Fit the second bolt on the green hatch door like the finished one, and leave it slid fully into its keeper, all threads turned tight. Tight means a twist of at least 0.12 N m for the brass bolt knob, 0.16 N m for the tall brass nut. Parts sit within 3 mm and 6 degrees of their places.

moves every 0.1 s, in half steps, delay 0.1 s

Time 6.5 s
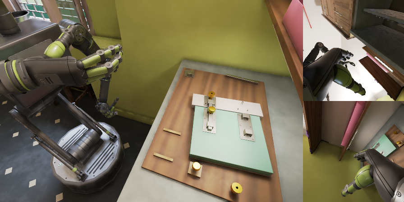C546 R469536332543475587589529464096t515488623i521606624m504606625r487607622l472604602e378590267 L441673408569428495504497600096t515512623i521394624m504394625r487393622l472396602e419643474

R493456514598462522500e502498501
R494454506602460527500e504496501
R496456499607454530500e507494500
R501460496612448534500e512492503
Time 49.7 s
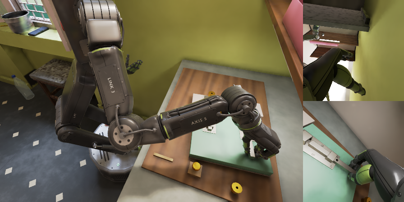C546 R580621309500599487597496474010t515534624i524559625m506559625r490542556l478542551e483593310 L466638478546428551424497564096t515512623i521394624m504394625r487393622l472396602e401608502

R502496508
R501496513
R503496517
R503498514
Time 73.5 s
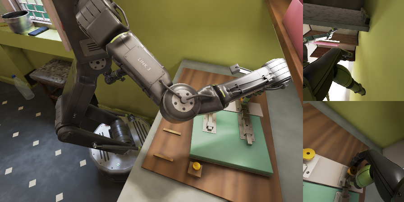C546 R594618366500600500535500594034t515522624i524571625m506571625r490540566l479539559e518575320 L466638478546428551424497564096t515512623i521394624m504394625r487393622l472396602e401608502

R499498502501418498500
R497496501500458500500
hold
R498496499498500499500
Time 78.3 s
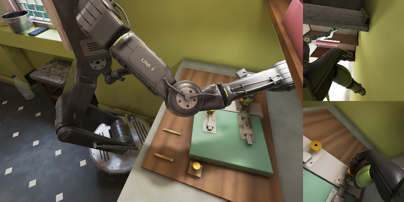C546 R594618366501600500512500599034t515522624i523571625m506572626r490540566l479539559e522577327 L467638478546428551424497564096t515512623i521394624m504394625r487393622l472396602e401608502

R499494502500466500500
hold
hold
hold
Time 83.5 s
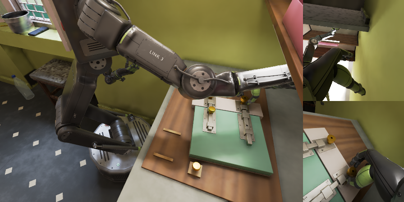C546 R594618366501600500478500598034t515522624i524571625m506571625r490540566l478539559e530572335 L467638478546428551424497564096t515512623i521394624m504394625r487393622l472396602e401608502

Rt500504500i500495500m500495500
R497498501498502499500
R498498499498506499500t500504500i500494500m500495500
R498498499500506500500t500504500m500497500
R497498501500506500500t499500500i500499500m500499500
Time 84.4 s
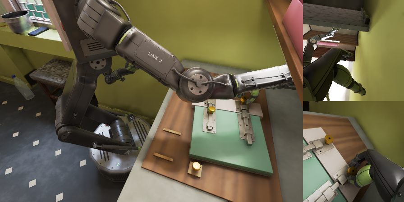C546 R594618366501600499487501599021t515528624i524564625m506565624r490540565l479539558e528574333 L467638478546428551424497564096t515512623i521394624m504394625r487393622l472396602e401608502

R496496502501598498500t502515496i499492498m499494498r500500497l501501498
R498496503501600498500t502517495m499492497r500500497l500500498
R499496504500598500500t503519494i498491497m500491497r500500497l500500498e451518462
R501496506500596500500r500500497l500500498e463536495
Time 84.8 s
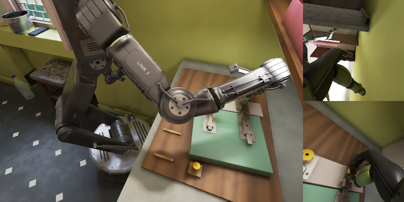C546 R594617366501600500554500584019t515530623i524563625m506565624r490540561l479540555e514580319 L466638478546428551424497564096t515512623i521394624m504394625r487393622l472396602e401608502

R502496504500598500500t502517495i498491498m500489497l500501498e473544518
R502496501500600500500t502516495i499492498m499490497r500501498l500501498
R502498501500602500500t501515496i499493498m499491497
R502498501500600500500t501512496i499494498m500493497r499501499l500501499
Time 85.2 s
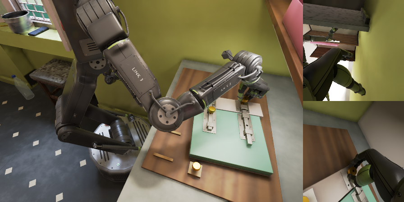C546 R594617366500600501597499526019t515530624i523562625m506565625r490540558l479541552e508588321 L466638478546428551424497564096t515512623i521394624m504394625r487393622l472396602e401608502

R502498501497600501500t500509498i499496499m500495498r499501499l500501499
R503498499497602501500t500507498i500497499m500496498
R501498498500602500500t500505499i500498500m500496499r500501499
R500498500500592500500i500499500r500502499
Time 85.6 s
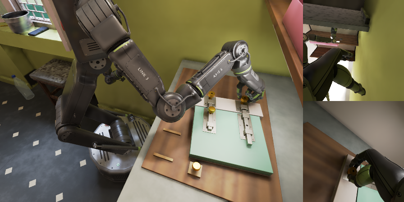C546 R595618366501600502588501452020t515529624i524562625m506565625r490541557l478542551e513595336 L467638478546428551424497564096t515512623i521394624m504394625r487393622l472396602e401608502

R500496500497554501500
R497498501t501505499m500496499r500501500
Rt501502500i499500500m500497499r500500501l501499501
Rt501501500r500499502l501499502
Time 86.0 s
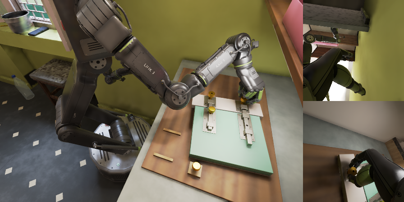C546 R595618366501600502559501419020t514529624i524562625m506566626r490543556l478542551e518595348 L467638479546428551424497564096t515512623i521394624m504394625r487393622l472396602e401608502

Ri500500499m500498499
R498498499500498500500t500501500i501499500m500499500r500500499l500501500
R498500499500486500500t499499500i501501500m500501500l500500499
R498500499500450500500t499497500i500503500m500504500l500500499
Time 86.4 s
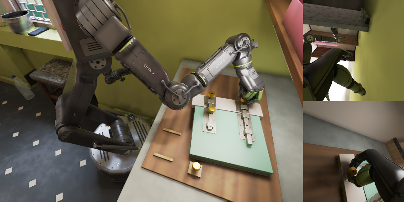C546 R595618366501600502560501420021t515528624i524563625m507566626r490542558l479541553e518595348 L467638479546428551424497564096t515512623i521394624m504394625r487393622l472396602e401608502

R496498499500414500500t499495500i500507500m500506500
R496496499502400501500t500494500i500507500r500498503l500500503
R496496499502398501500t500497500i500505500m500502500r500498506l500499503
R497496501501396498500e476464417
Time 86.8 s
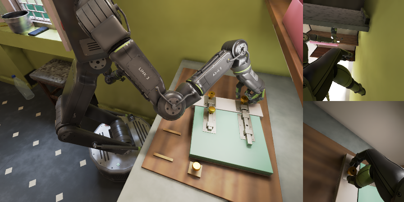C546 R595618366500600501593501463032t514523624i524569625m507571626r490542557l478541552e511595334 L466638478546428551424497564096t515512623i521394624m504394625r487393622l472396602e401608502

R499496502501398498500l501498503
R497494501503402499500r500500502l501498503
R498494499503402499500r500500502l501499503
R500496500503402499500r500500502
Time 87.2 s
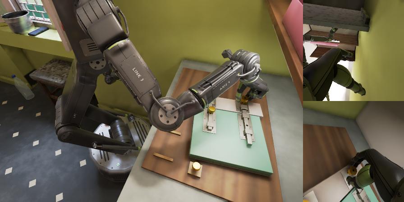C546 R594617366500600500593500538034t515522624i524571625m507572626r490540563l479539556e509586320 L466638478546428551424497564096t515512623i521394624m504394625r487393622l472396602e401608502

R500496500503402499500r500500502l500500502
R500496500503400499500r500500502
R500498500501400498500
R500498500501400498500
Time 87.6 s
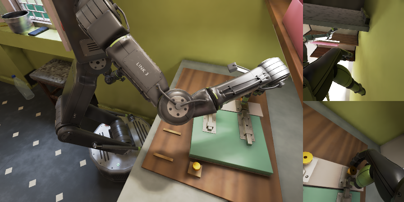C546 R594618366500600500542500591034t515522624i524571625m507572626r490540566l479538559e516580322 L466638478546428551424497564096t515512623i521394624m504394625r487393622l472396602e401608502

R500496500500402500500
R499494502500436500500
hold
hold
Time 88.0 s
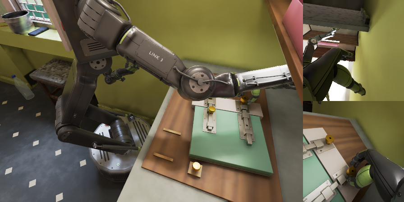C546 R594618366501600500478500598034t515522624i524571625m507572626r490540566l479538559e530572335 L467638479546428551424497564096t515512623i521394624m504394625r487393622l472396602e401608502

R497498498498500499500
Rt500505500i500496500m500494499
R499498502500502500500
R499498502500506500500t500505500i500496500m500494500
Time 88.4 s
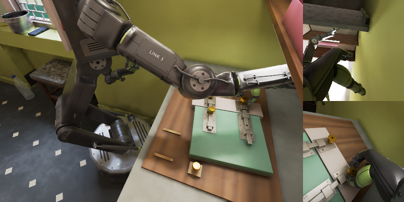C546 R594618366501600500477501597032t515523624i524570625m507570626r490540566l479538559e530572336 L467638478546428551424497564096t515512623i521394624m504394625r487393622l472396602e401608502

R497498501498506499500t501500500i499500500m499500500
R497498501498506499500t501511497i499495499m499496498r500500499l500501499
R497498501500506500500t502519494i499492497m499492496r500500497l501500497
R497498501500510500500t501514496i499494499m500494498l501501497
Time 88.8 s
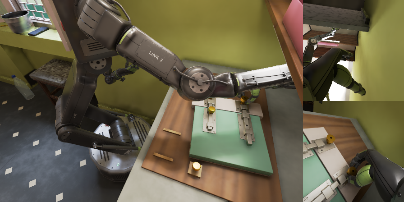C546 R594618366502600499481501598024t515527624i523567625m506566625r490540566l479539559e529573334 L467638478546428551424497564096t515512623i521394624m504394625r487393622l472396602e401608502

R498496503501542498500t502514496i499495499m500493498r500500497
R498496503501578498500t502517495i499494498m500491497r500500497l501500498
R496496502500596500500t502519494i499492498m500491497r500500497l500500498
R498496503500600500500t502518494i499493498m500492497r500500497l500500498
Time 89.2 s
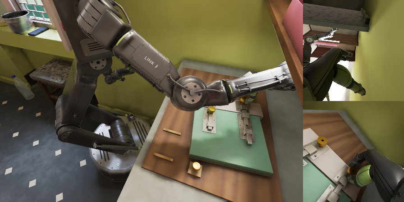C546 R594618366501600499513500599020t515529624i523564625m506565624r490540562l479539556e522577327 L467638478546428551424497565096t515512623i521394624m504394625r487393622l472396602e401608502

R499496504501598498500t503519494i499492498m500491497r500500497l500500498e446522459
R499496504501598498500t503521493i499491497m500489496l500501498
R499496504500596500500r500501498l500501498
R501496503500596500500t503518494i499493498m500490496r500501498e487530516
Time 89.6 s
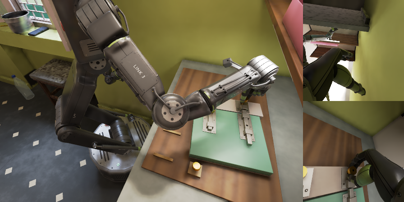C546 R594617366501600500577499564020t514530624i523564625m506565625r490540559l479540553e510582317 L466638478546428551424497564096t515512623i521394624m504394625r487393622l472396602e401608502

R502496504500598500500t503516495l500501499
R503496502500602500500t503515496i499494499m499491497r499501499
R502496501500602500500t503514496i499495499m499492497l500501499
R502496501497600501500r499501499
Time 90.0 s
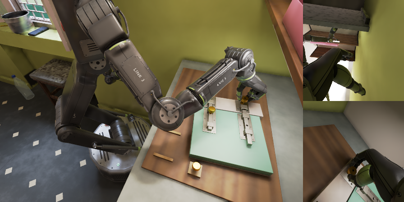C546 R594617366501600502600499495020t515529624i524564625m506565625r490541557l478541551e509590324 L466638478546428551424497564096t515512623i521394624m504394625r487393622l472396602e401608502

R504498501497602501500t502512497i499496499m500493498r500501499
R503496499499602502500m500494498r500502499
R500496500499572502500t502511497i500497499m500495498
R499496502496530502500t501510497i500498499m500496498
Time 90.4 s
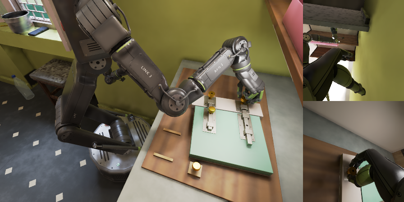C546 R595618366501600503569501428021t515529624i523564625m506564625r490542556l478542551e516595343 L466638479546428551424497564096t515512623i521394624m504394625r487393622l472396602e401608502

Rt500506499i500499500m500496499
hold
R498498499500500500500
Rt500503499m500498499
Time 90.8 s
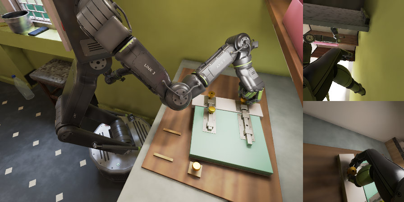C546 R595618366501600502559501419020t516529624i524564625m506565625r490543556l478542551e518595347 L467638479546428551424497564096t515512623i521394624m504394625r487393622l472396602e401608502

R498498499500496500500t500500499i500500499m500501500
R498498499500466500500t500498500i500503500m500503500
R498498499502426501500t500496500i500505500m500505500
R496498499502402501500e463486408
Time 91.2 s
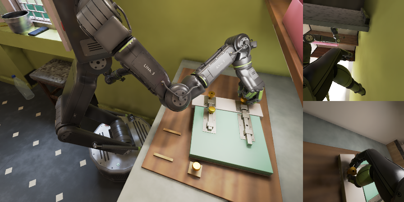C546 R595618366501600502568501426023t516528624i524564625m506567625r490543556l478542551e517595344 L467638479546428551424497564096t515512623i521394624m504394625r487393622l472396602e401608502

R496498499500396500500
R496498499500396500500t500498500i500502500r500499502l500499501
R496496502502396501500t499498500r500498506l500498505
R498496503503398499500i500502500m500501500r500499504l500499504
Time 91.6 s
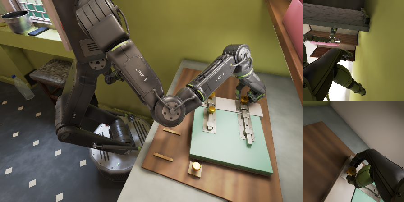C546 R594618366500600500600500493030t516524624i524569625m506571625r490543556l478541551e510590325 L466638478546428551424497564096t515512623i521394624m504394625r487393622l472396602e401608502

R499496502503400499500r500498506l501498504
R498496499503402499500r500499505l501499504e517454475
R498496499503406499500l501499504e530448487
R499498497501406498500r500500502
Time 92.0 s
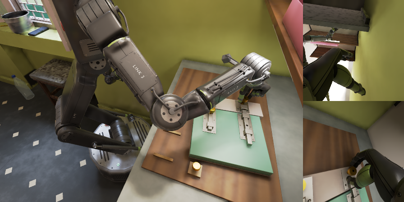C546 R594617366500600500577500564033t515523624i524571625m506571625r490540563l479539557e511581316 L466638478546428551424497564096t515512623i521394624m504394625r487393622l472396602e401608502

R499498497501402498500r500500501
R499498502502398501500
R501496503500396500500
R501496503500416500500
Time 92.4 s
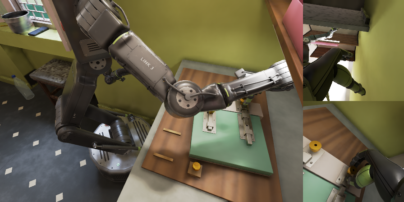C546 R594618366501600499514500599033t515523624i524571625m506571625r490541566l479539559e522575325 L466638478546428551424497564096t515512623i521394624m504394625r487393622l472396602e401608502

R499496502500458500500
hold
hold
hold
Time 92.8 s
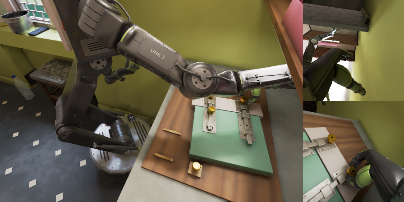C546 R594618366501600500476500597033t515523624i524571625m506571625r490541566l479539559e530571335 L467638479546428551424497564096t515512623i521394624m504394625r487393622l472396602e401608502

hold
Rt500504500i500497500m500495500
R499496502498504499500
R497496501500506500500i500497501m500495500
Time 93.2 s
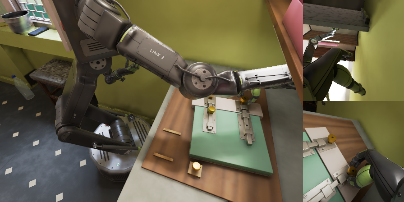C546 R594618366501600500477501597030t515525624i524569625m506569625r490541566l479539559e530571335 L467638478546428551424497564096t515512623i521394624m504394625r487393622l472396602e401608502

R498498499500506500500t500503501i500497501m500497500
R498498499500506500500t500499500i500501500m500499500
R497496501500512500500t501509498i499496499m500495498r500500499l500501499
R497498501500546500500t501512496i499495498m500493497r500500497l501500497
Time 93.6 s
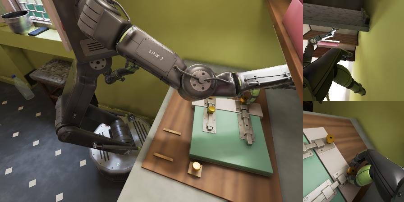C546 R594618366501600500482501598025t515527624i524567625m506566626r490541566l479539559e529571333 L467638478546428551424497564096t515512623i521394624m504394625r487393622l472396602e401608502

R497498501498582499500t501510498i500496499m500494498l501500497e439524426
R496496502501596498500t501511497i500495499m500494498r500500497l501501497
R495496504501598498500t502514496i499493498m500492497r500500497l501500498
R497496508501600498500t502515496m500491497l500500498e445528463
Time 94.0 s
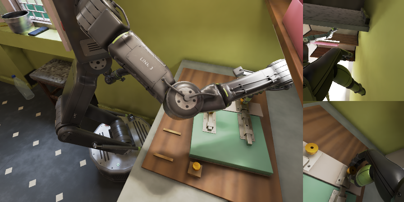C546 R595618366501600499540500592020t514530624i524565625m506565625r490541562l479540555e519575321 L467638478546428551424497564096t515512623i521394624m504394625r487393622l472396602e401608502

R499496509501600498500i499492498r500500497l500500498e455560503
R500496507501602498500t503517495m500491497l500500498e467564524
R499496504500604500500t504516495i499494498r500501497l500501498
R501496506500604500500t504514496i499495498m499493497
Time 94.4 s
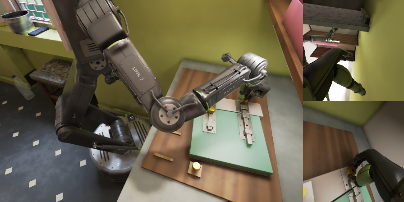C546 R594617366500600501592499539020t514530624i524564625m507564625r490540559l479539553e509585318 L467638478546428551424497564096t515512623i521394624m504394625r487393622l472396602e401608502

R501496506500602500500t504512497i499496499m499494498r500501498l500501499
R501496506498602499500t503511497l500501499
R502496504498602499500r499501499
R502496504498604499500t503510497l500501499
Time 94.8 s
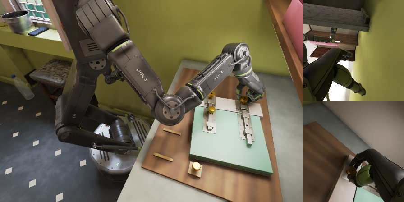C546 R594618366500600502593501464020t515529624i523565625m506564625r490542557l478541551e511593330 L466638478546428551424497564096t515512623i521394624m504394625r487393622l472396602e401608502

R503496502498600499500i500496499m500495498r500501499
R502496504498562499500t503510498i500497499r500501499
R502496504497524501500
R501496503
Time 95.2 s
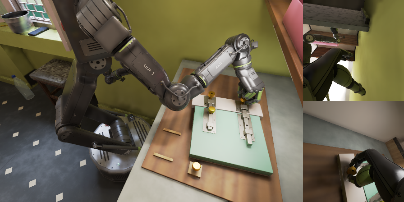C546 R595618366501600502559501419021t514529624i524565625m506564625r490543556l478542551e517595347 L466638479546428551424497564096t515512623i521394624m504394625r487393622l472396602e401608502

R501496503500500500500
Rt503508498m500496499
R502496501500498500500t501503500i500499500m500498500
R502496501500490500500t500499500i500501500m500501500
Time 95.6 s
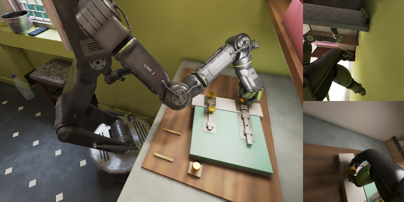C546 R594618366501600502558501418021t515529624i524565625m506565625r490543556l478542551e518595348 L466638478546428551424497564096t515512623i521394624m504394625r487393622l472396602e401608502

R500496500500456500500t500497500i500503500m500503500
R499498502500418500500t500495500i500505500m500505500
R497498501500398500500i500503500
R496498499500394500500t500497500i500502500m500503500r500499502l500499501
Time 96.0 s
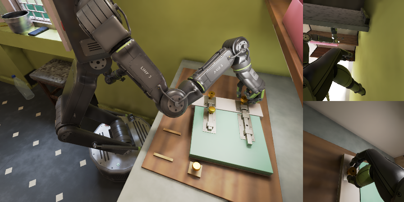C546 R595618366500600501587500450029t514525624i524569625m506569626r490543556l478542551e514595340 L467638479546428551424497564096t515512623i521394624m504394625r487393622l472396602e401608502

R496496499502394501500i500501500r500497503l501498505
R496498502502394501500r500498506l500499504
R497498501501396498500r500499504l501498504
R500496500503400499500i500501500l501499504e509452461
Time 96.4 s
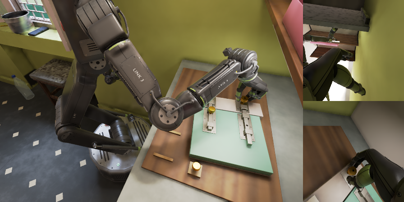C546 R594617366500600500596500528033t514523624i524570625m506571626r490540560l478540555e509589322 L466638478546428551424497564096t515512623i521394624m504394625r487393622l472396602e401608502

R498498499502402501500m501501499r500500502l501499504e525452481
R499498497503402499500r500500502e537450496
R499498497503402499500t501499500r500500502
R501498498500400500500r500500502
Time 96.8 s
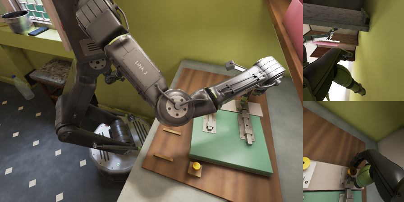C546 R594617366501600500551500586033t514523624i524571625m506572625r490540563l479539559e513578317 L466638478546428551424497564096t515512623i521394624m504394625r487393622l472396602e401608502

R499498502500396500500r500500502
R500498500500394500500r500500502
R499496502500422500500
R498494503500466500500
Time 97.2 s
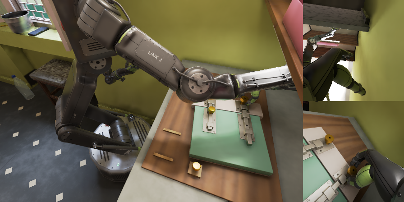C546 R594618366501600500478500598034t515522624i524571625m507572625r490540566l479539559e528572332 L467638478546428551424497564096t515512623i521394624m504394625r487393622l472396602e401608502

R497498501498492499500
R497498498
Rt500501500
Rt500505500i500496500m500496500
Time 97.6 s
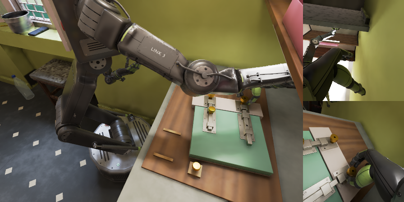C546 R594618366502600500470501595034t515522624i524571625m507572625r490540566l479539559e531570337 L467638478546428551424497564096t515512623i521394624m504394625r487393622l472396602e401608502

R499498502500504500500
R499498502500506500500t499504500i500496500m500496500
R497496501500506500500t499503500i500496500m500496500
R497496501498506499500t500504499i500499500m500499500
